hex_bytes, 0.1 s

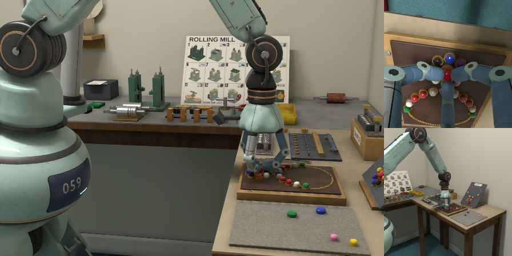R 143 339 938, 0 100 0, 53 0 85, 11, tips 0 -15 133, 11 7 133, -12 6 133. Camera 367, 0 25 97, 100 1 0

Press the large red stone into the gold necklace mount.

801801813800800800FFF800800800800800800800800800
